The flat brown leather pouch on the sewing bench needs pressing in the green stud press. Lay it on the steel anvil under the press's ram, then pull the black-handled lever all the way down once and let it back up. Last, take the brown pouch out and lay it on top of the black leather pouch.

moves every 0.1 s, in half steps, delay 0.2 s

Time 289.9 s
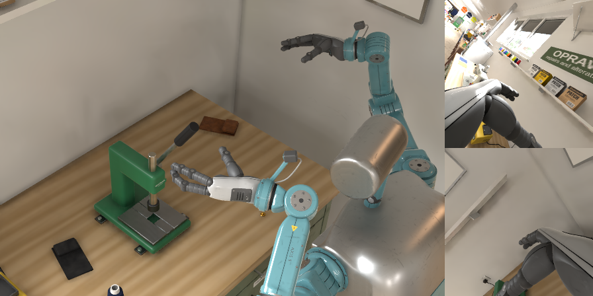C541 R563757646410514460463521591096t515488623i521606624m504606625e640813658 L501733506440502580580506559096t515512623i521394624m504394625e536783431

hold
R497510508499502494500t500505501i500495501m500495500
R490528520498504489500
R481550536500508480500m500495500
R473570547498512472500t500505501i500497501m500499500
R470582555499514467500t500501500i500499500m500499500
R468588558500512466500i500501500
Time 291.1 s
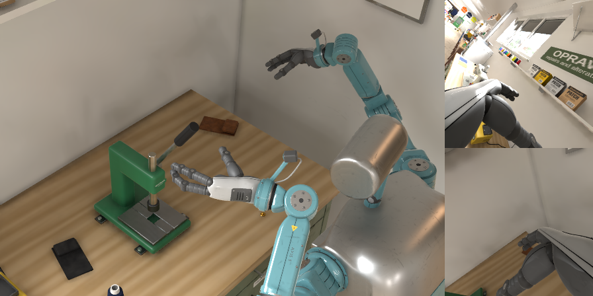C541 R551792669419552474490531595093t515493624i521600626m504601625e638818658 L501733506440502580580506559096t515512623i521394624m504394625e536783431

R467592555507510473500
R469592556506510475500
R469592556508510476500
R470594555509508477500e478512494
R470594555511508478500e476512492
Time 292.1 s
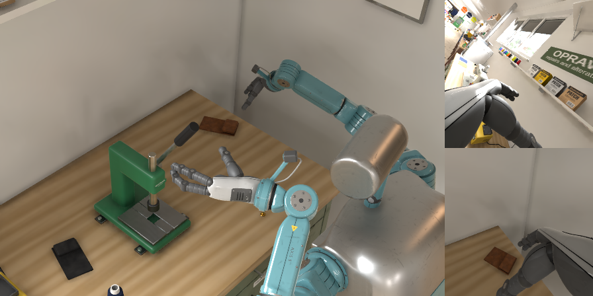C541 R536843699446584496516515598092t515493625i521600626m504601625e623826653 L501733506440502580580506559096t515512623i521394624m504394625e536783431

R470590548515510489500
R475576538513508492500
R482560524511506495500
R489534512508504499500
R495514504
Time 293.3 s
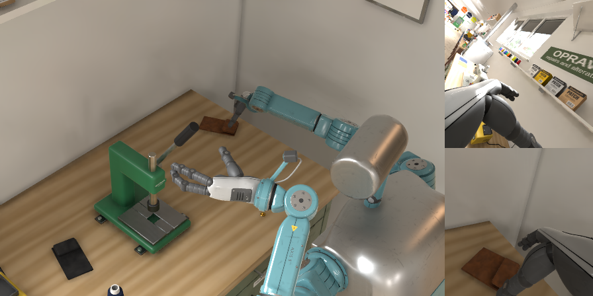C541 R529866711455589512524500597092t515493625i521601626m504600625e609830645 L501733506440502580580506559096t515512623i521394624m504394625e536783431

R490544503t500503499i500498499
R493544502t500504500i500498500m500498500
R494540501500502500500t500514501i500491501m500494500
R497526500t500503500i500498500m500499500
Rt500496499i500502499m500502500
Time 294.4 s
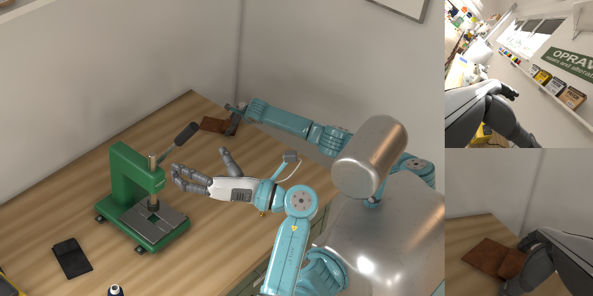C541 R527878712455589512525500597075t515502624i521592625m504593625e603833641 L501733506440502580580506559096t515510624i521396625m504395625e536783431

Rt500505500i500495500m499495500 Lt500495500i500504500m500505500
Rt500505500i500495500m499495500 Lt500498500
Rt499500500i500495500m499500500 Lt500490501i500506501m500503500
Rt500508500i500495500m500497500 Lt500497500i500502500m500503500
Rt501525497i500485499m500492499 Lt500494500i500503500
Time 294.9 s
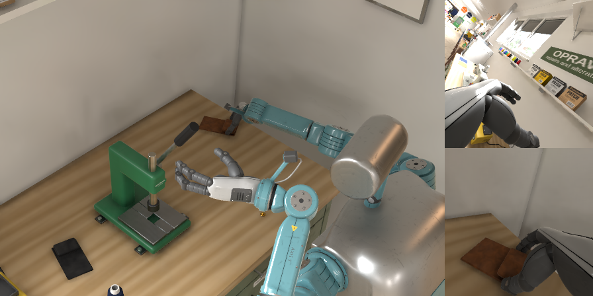C541 R527878712455589512525499597064t515507624i521585625m504589625e603833641 L501733506440502580580506559076t515498625i521407626m504406625e536783431

Rt503540491i499476496m500486498 Lt500485500i500509500m500506500
R500502500t504542489i499473495m500485498 Lt500499500i500500499m500502500
Rt504543488i499469494m500485498 Lt500507499i500497499m500499500
hold
hold
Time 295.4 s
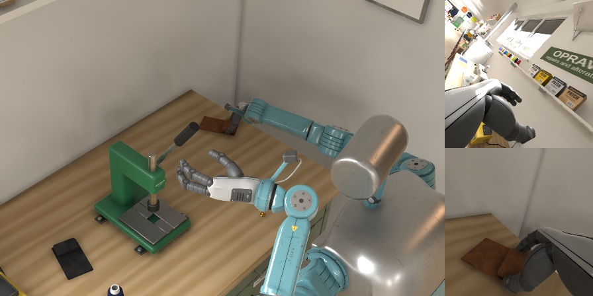C541 R527878712455589512525499597059t515511624i521584625m505586624e603833641 L501733506440502580580506559062t515489625i521413626m504411625e536783431

hold
hold
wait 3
L493508502499504502500
L481520506498510503500
L462538512494518505500
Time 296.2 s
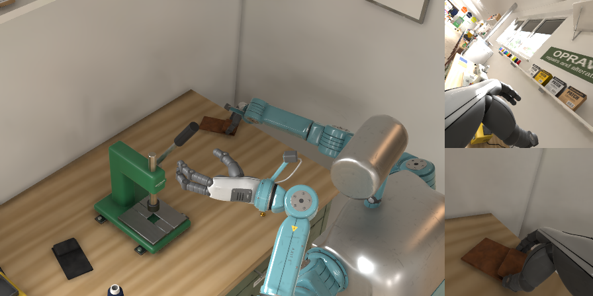C541 R527878712455589512525499597059t515511624i521584625m505586624e603833641 L501733506441502580580507559073t515497624i521409625m504409625e535784431

L449552520491524509500
R496494495499498502500 L443560530491530513500
R491480486499496502500 L442564539489532515500
R478466466500492500500e512494511 L444562550489532515500
R464462441500488500500e509494509 L448560558491532516500
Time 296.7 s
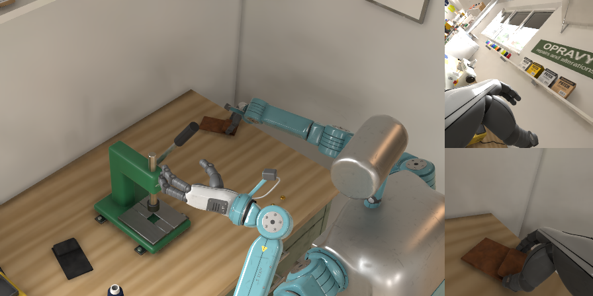C541 R526877711455589511524500597059t515511624i520584625m505586625e604833642 L489747512461505592591518538073t515497624i521409625m504409625e515809439

R456466421500486500500 L453556565493530517500
R452474413500486500500 L457554573493530517500
R453478409498484499500 L465550578493530517500
R455482405497484500500 L472546583494530518500
R458484405499486502500 L480542589496530519500
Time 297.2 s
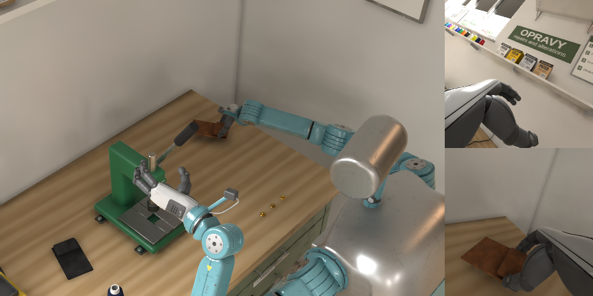C541 R516869693454589507514499599059t515511624i520584625m505586625e604833642 L479760528485508599594533512073t515497624i521409625m504409625e506833453

R458488405500486500500e483502485 L489540593495530521500
R461490405500484500500e482500484 L498538595495528521500
R465490402500484500500e480502483 L505536595496528522500
R466492401500486500500 L513536594495528524500
R466494401498486499500 L519538593495526524500
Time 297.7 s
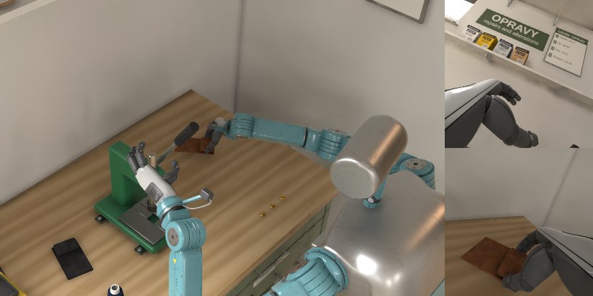C541 R504865665453588500498499600059t515511624i520584625m505586625e600835638 L477772555512513598584551483073t515497624i521409625m504409625e503839463

R469494403498486499500 L524538589495524524500
R473496408500486500500 L529536583495522524500
R478498425500488500500 L528530567496518522500
R484498444500490500500e486496485 L522524548497514515500
R492498467 L513514527499508509500
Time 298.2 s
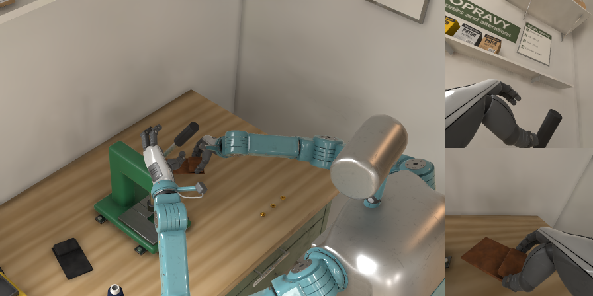C541 R497864642454589495487499599059t515511624i520584625m505586625e594837631 L483781576528521594568565466073t515497624i521409625m504409625e499842476

R497498488 L506506509
hold
hold
R500498497 L500500500
R496498482499496502500
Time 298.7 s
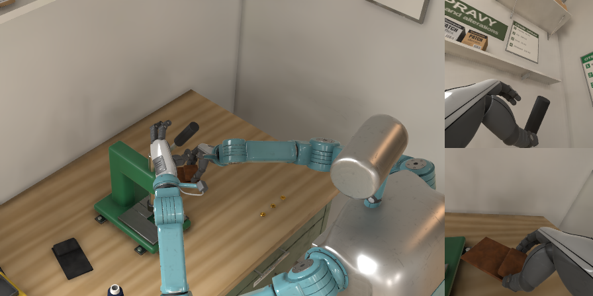C541 R496864636454589493484500599059t515511624i520584625m505586625e592836629 L486784581531523592562568462073t515497624i521409625m504409625e499842478

R488500462499492502500
R482502443500490500500
R476500428501490498500
R473500421500488500500e473482473
R472500420500488500500e472468477
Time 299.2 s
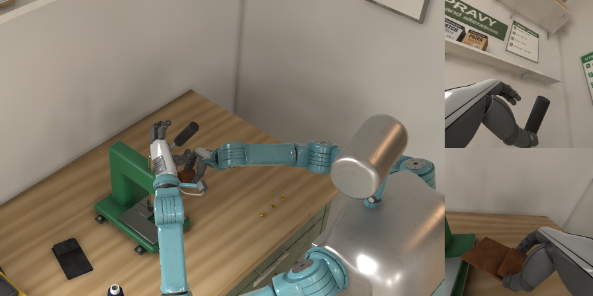C541 R493864627455589490479500598059t515511624i520584625m505586625e589836625 L486784581531523592562568462073t515497624i521409625m504409625e499842478

R472502423500488500500e472462474
R471504424498488499500e471464469
R474504434500490500500e475468467
R477506446500492500500e478474469
R481506459499492502500e482480474
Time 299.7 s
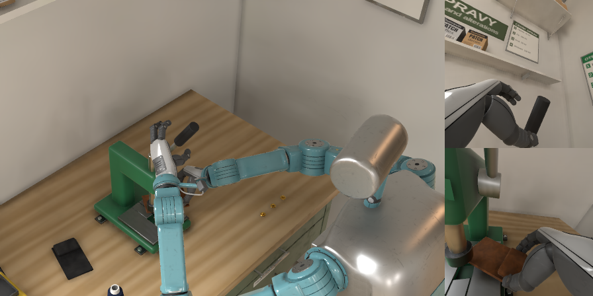C541 R486865607456589485468500595059t515511624i520584625m505586625e582828617 L486784581531523592562568462073t515497624i521409625m504409625e499842479

R484508468500494500500e488482479
R490512483e493492485
R498514493
R500510500
R500504500
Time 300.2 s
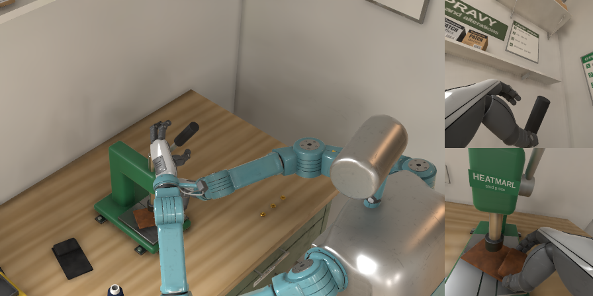C541 R481867598457589484464500593059t515511624i520584625m505586625e579825612 L486784581531523592562568462073t515497624i521409625m504409625e499842479

hold
Ri500469494m499485498
Rt502533493i500476497m499489499
Rt501511499i500492500m500496500
Rt500499500i500501500m500501500
Rt500499500
Rt500499500i500501500m500503500
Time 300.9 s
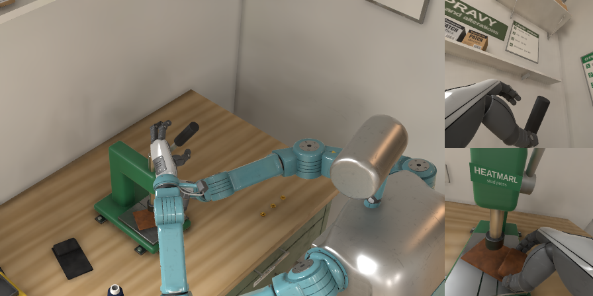C541 R481868598457589484464499593060t515510624i521585626m505586625e578825612 L486784581531523592562568462073t515497624i521409625m504409625e499842479

Rt500499500i500502500m500504500
Rt500495500i500505500m500507501
Rt500490500i500509500m499511501
Rt500493500i500505500m499510501
Rt500498500i500501500m499502500
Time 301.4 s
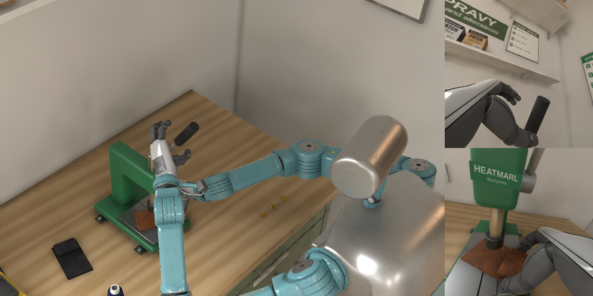C541 R481868598457589484464499593071t515505624i521590626m505592625e579825612 L486784581531523592562568462073t515497624i521409625m504409625e499842479

Ri500497500m500496500
Rm500494500
Rt500501500m500495500
hold
R502498501500498500500 L502502501
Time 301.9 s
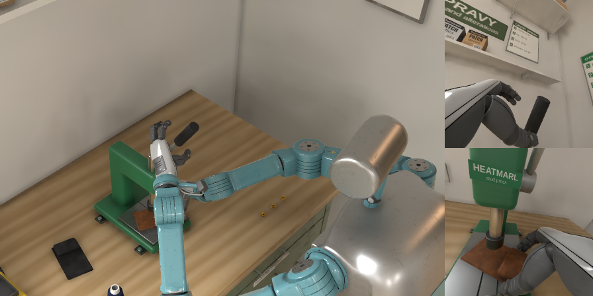C541 R481868598457589484464500593076t515501624i521592626m504593626e579825612 L486784581531523592562568462073t515497624i521409625m504409625e499842479

R506486505500494500500 L506508512499504504500
R515472513500488500500 L514514522499506509500
R530470534500480500500 L519518531496508512500
R544476552498474499500 L524520535496510512500
R551486562497472500500e564494592 L526522536498510513500
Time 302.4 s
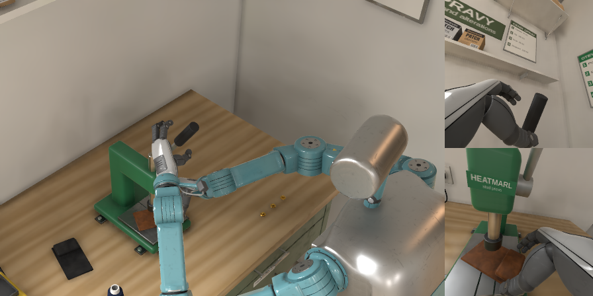C541 R484864600458589481458499591075t515502624i521592626m504592625e582824620 L488786584533525591558570460073t515497624i521409625m504409625e499843481

R550494561500472500500 L524522535498510513500
R539494545500478500500 L523516529498508513500
R527492527498486499500 L520508524497506510500
R515494513498492499500 L511504513
hold
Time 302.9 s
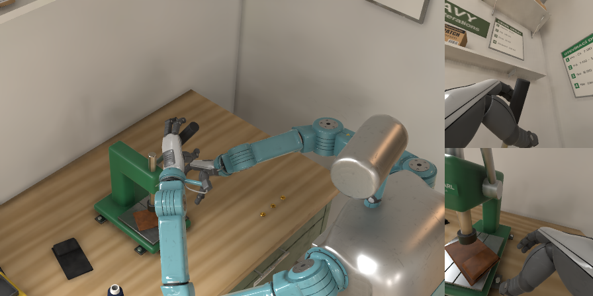C541 R495861613463589472439500579075t515502624i521592626m504592625e596823638 L494791592537532587546576453073t515497624i521409625m504409625e499844488

hold
L500500500
hold
L501502498
L508508493
L515514486
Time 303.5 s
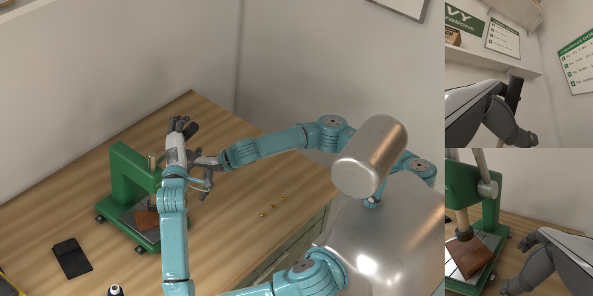C541 R497861614464589471437500578075t515502624i521592626m504592625e597823638 L495792593537532587545576453073t515497624i521409625m504409625e499844488

L528522476502506501500
L538530465503512502500
L545544456505516504500
L548554451505518504500i500501501
L550564452504520505500
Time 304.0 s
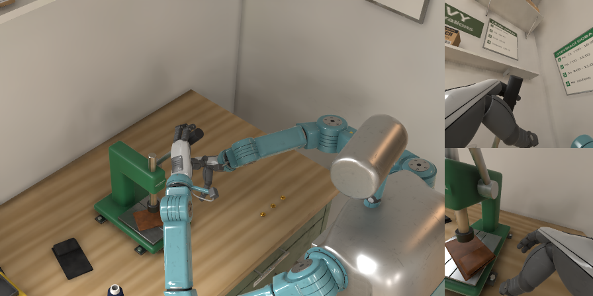C541 R497861614464589471437500578075t515502624i521592626m504592625e597823638 L501797587541532585542577451074t515497624i521408625m504409625e503850480

L546570454504522505500
L542574456504522505500
L537578460504524505500i501503501
L532584466502524504500i501504501
L526588472502524504500
